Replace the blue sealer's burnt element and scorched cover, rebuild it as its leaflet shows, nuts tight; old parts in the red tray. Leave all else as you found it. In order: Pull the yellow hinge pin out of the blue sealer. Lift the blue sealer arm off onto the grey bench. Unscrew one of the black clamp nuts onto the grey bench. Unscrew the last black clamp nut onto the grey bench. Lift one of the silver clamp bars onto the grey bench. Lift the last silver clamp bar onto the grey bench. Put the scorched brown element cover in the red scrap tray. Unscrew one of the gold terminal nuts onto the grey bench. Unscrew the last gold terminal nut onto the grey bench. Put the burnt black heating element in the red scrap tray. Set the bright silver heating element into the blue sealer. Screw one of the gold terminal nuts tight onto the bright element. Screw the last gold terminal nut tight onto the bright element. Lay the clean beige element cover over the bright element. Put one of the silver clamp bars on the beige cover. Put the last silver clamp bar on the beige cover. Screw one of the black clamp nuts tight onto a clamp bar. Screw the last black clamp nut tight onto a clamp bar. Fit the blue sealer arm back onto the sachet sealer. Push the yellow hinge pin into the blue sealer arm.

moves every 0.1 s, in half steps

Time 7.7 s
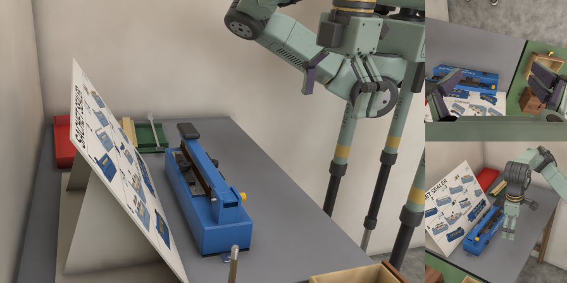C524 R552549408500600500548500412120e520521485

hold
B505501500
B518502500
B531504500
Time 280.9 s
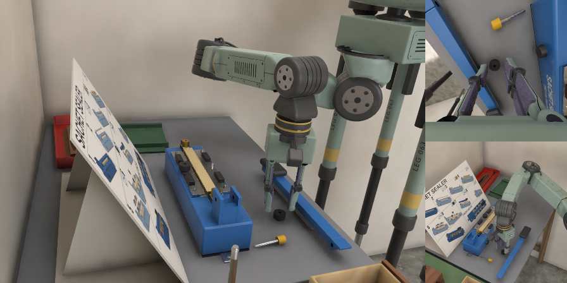C524 R538600412500600500400500505033e501552494

hold
hold
hold
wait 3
R500502500
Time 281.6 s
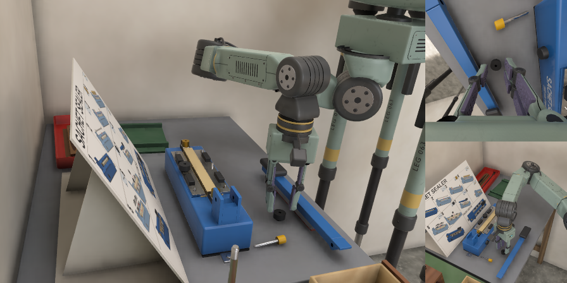C524 R538600412500600500400500504033e500552493

hold
hold
hold
R500512500500498500500
R501524501
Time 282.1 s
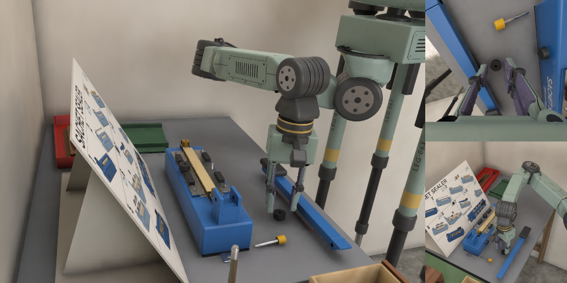C524 R538601412500600500400500504033e500552493

R501524501
R500514500
R500506500
hold
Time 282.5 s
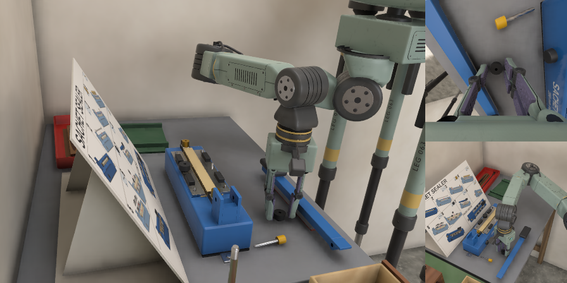C524 R538605412500600500400500503033e500554493

hold
hold
hold
R500500500500500500487
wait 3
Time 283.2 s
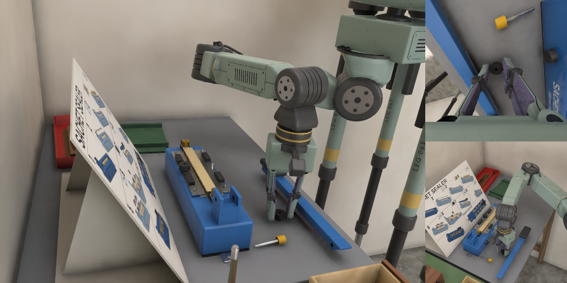C524 R538605412500600500400500503023e500554493

hold
R500500500500500500494
R497492500500498500500
R496478501500494500500
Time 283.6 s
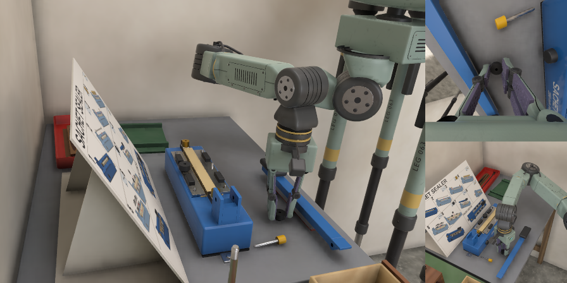C524 R538604412500600500400500503023e500554493

R491456505500482500500
R481432509500460500500e509456519
R470420515501434499500e511458523
R461416520501410499500e507484521
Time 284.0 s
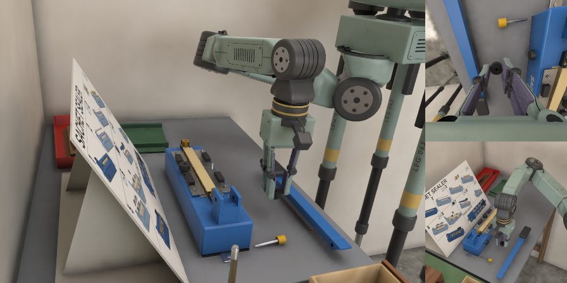C524 R535593413499600500402499481022e502547497

R456434523501400499500e508488526
R453454526500394500500e508498528
R453472526500394500500
R453488526500394500500e501532521
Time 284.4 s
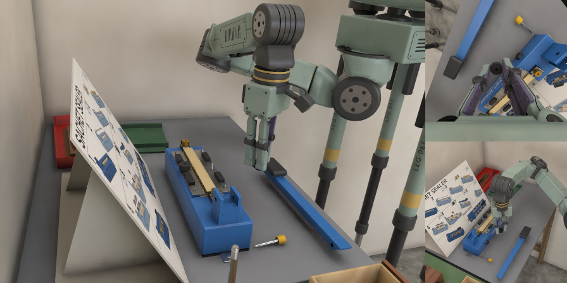C524 R526581419500600500439500420022e503549502

R453498523500392500500e505518526
R456500523500396500500e511498531
R454502524500396500500e512496533
R454502524499396501500e515490536
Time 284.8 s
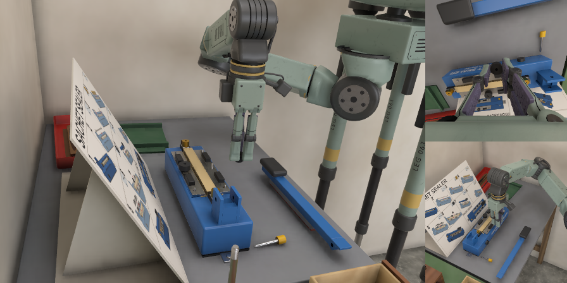C524 R515580424501600500522500402022e505551508

R453500526499392501500e516486534
R458504523499402501500e519476534
R464516520500414500500e526454536
R473522515500436500500e525454532
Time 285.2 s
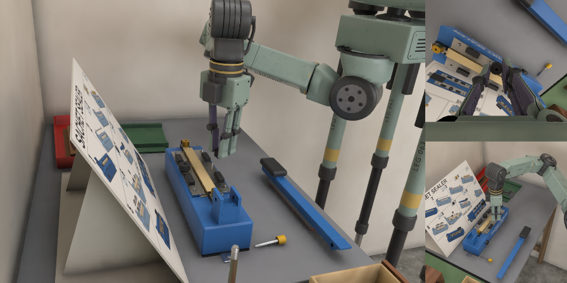C524 R506582429501600500581499441022e509545516

R481520509499462501500e517472517
R491514505499480501500e508490509
R499506501e503498503
hold
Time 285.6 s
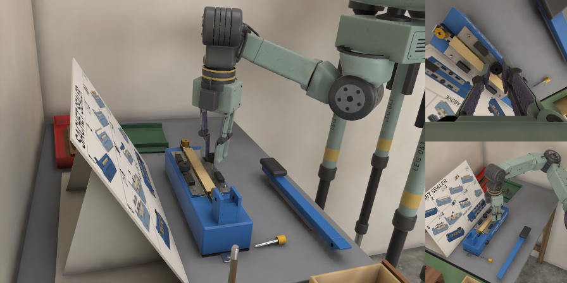C524 R503585431500600500591500458022e512542519

hold
hold
R500502500
hold
R499506501
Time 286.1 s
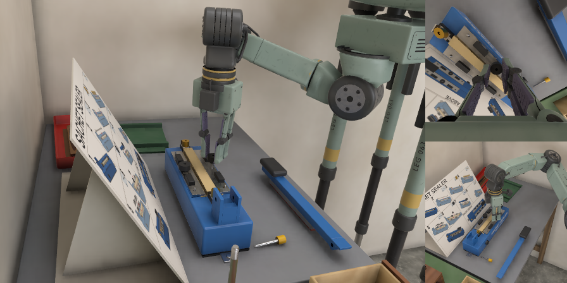C524 R503585431500600500591500458022e511542519

R499510501
R500512500
R500512500
R500510500
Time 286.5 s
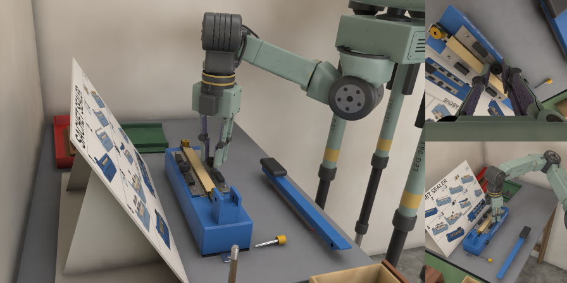C524 R503587431500600500591500458022e511543519

R500508500
hold
hold
R500502500501550501500
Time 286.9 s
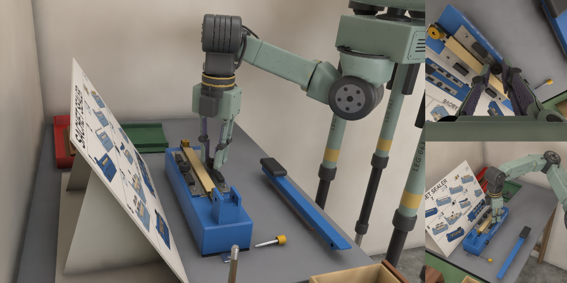C524 R503588431500600500589500454022e511543519

R500502500501600501500
R500502500501618501500
R500502500500620500500
R499502499500620500500
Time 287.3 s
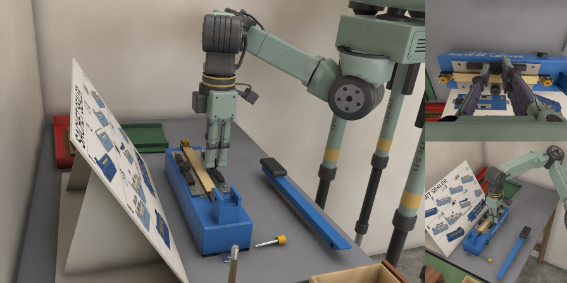C524 R503588431500600500522500403022e514536520

R499502499501622501500e509474497
R499502499501622501500
R499500499500624500500e501498501
R499500499500622500500e500502503
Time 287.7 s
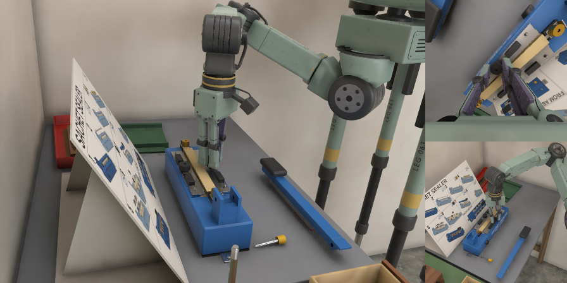C524 R503588431501600500437501422022e516531520

R499500499501620501500e496508498
R499500499501618501500e501496499
R497500500501622501500e499502499
R497500500500622503500e497506500
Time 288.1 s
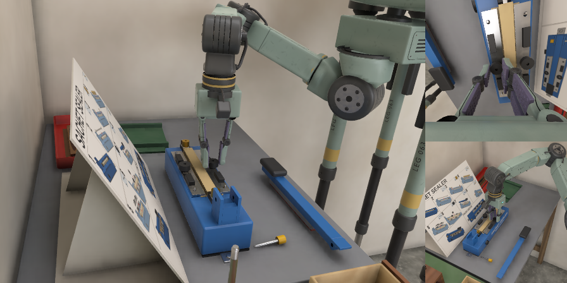C524 R504588431501600500400501498022e516531520

R497500500500622503500e499504501
R497500500501622501500e501496501
R497500500501620501500e501496499
R497500500501620501500e497506500
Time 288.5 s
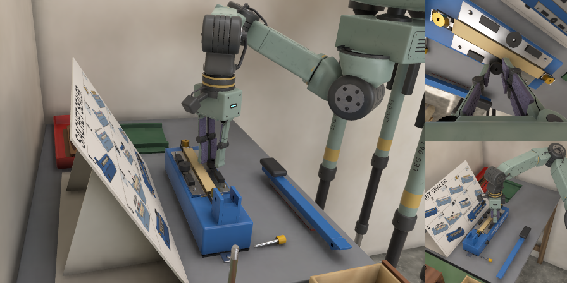C524 R504588431501600500436501577022e516531520

R497500500501622501500e500498500
R497500500501622501500e500498500
R497500500501620501500e503492497
R499500501501622501500e500498497
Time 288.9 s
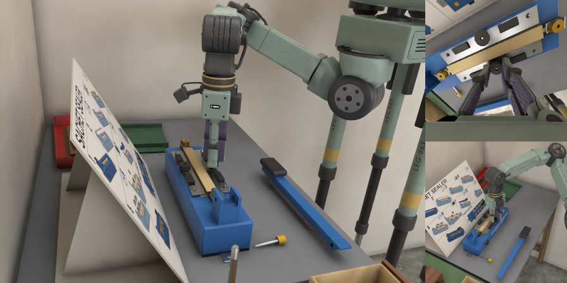C524 R503588431501600499510501600022e516531520

R499500501503620500500e501494499
R499500501503622500500e497504497
R499500501503612500500e500496497
R499500501503570500500
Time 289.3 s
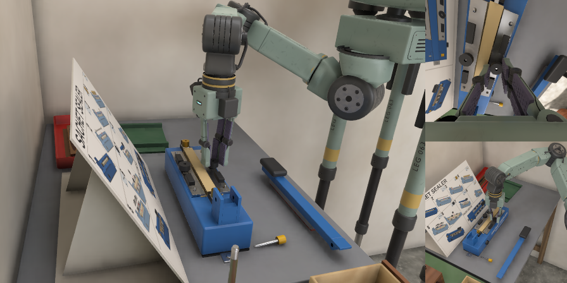C524 R503588431500600500586500551022e516531520

hold
R499500501500504500500
hold
R499500501500492500510
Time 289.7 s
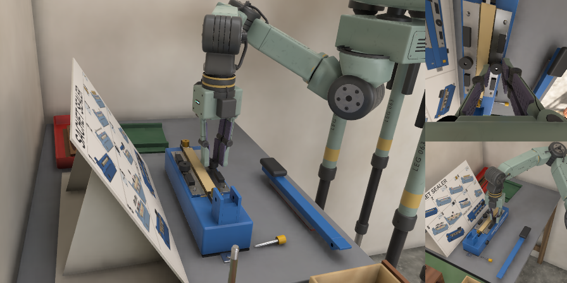C524 R503588431500600500588500547023e516530520

R499500501500454500507
R500500500500410500500
R501500499500388500500e480548497
R500500500500388500500
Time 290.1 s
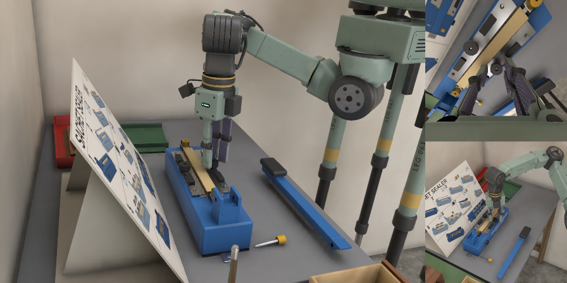C524 R503588431500600500551500586033e514536520

R500502500500388500500
R500500500500386500500e492520497
R500500500500388500500e497504497
R500500500500388500500e499502499
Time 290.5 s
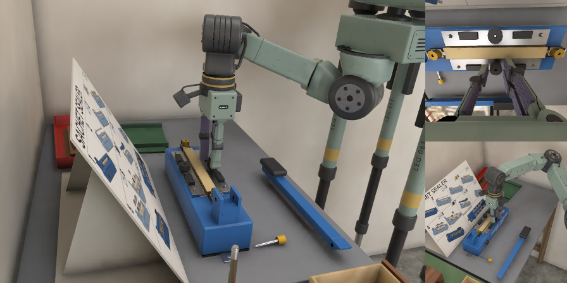C524 R503588431500600500461500592030e512541520

R500502500500386500500e500498497
R500500500500386500500
R500500500500388500500e501496501
R500500500499386499500e501498501
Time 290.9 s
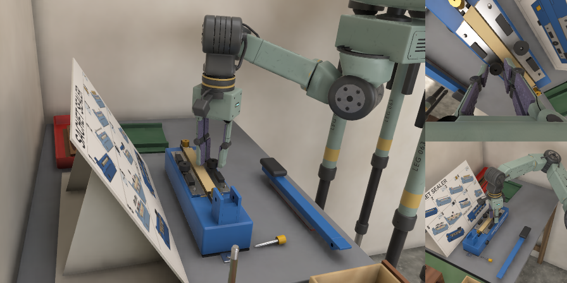C524 R503588431500600500405500532030e512542519

R500498500500388500500e501496501
R500500500500388500500e500500500
R500500500500386500500e501498501
R500500500499386499500e501498501
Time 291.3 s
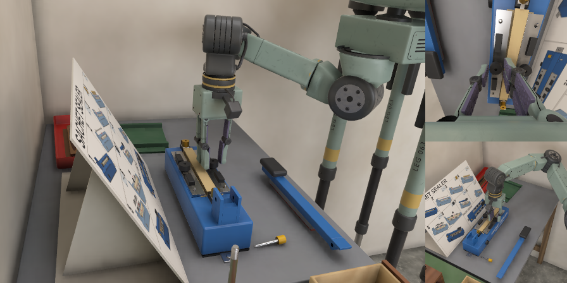C524 R503588431500600500408500461030e512542519

R500500500499384499500e499504499
R500500500500386500500e501496501
R500500500500386500500e499504499
R500500500500388500500e501494499
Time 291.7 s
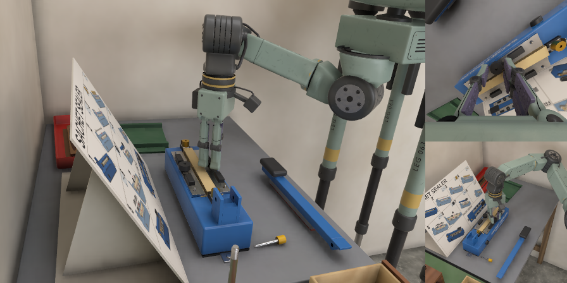C524 R503588431500600500478500402030e512542519

R500502500500386500500e500500500
R500500500500386500500e500498500
R500500500499388499500e500500500
R500500500500386500500
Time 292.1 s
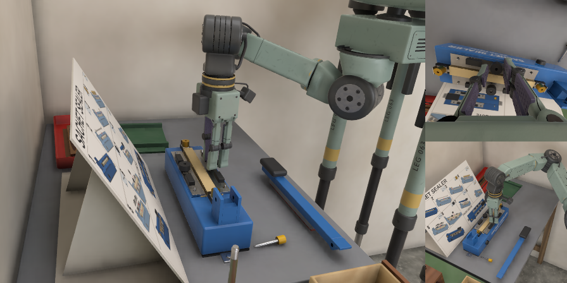C524 R503588431500600500549500413030e512541520

R500500500500386500500
R500500500500394500500
R500500500500432500500
R500500500500474500500
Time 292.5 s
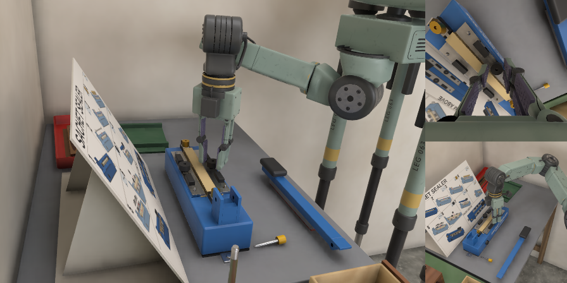C524 R503588431500600500594500465030e510548519

hold
hold
R500500500500550500489
R500500500500598500500
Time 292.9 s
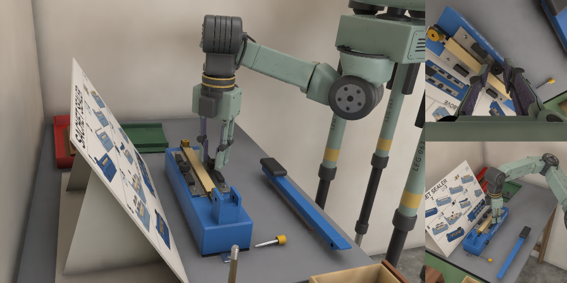C524 R503588431500600500589500455029e510547519

R500500500500618500500e515454507
R500500500500618500500
R499500501501618501500
R499500501501618501500
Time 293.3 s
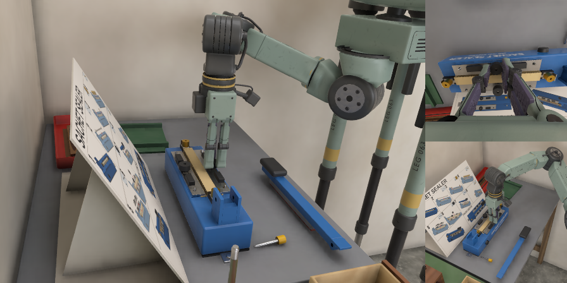C524 R503588431500600500512500401023e513538520

R499500501500620500493
R499500501500620500504e510478502
R499500501501618501500e507482499
R500500500501618501500e500498497
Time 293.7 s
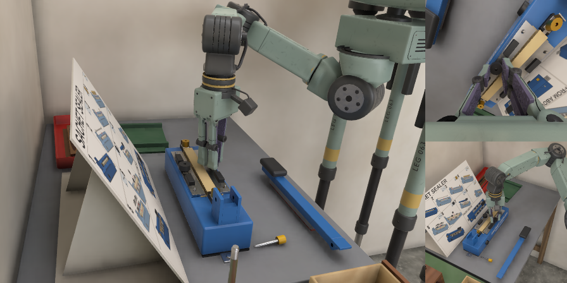C524 R503588431500600500440500420023e516532520

R500500500501620501500e501494499
R499500499500620500500e499502499
R497500500500618500500e500498500
R497500500500618500500e497504497
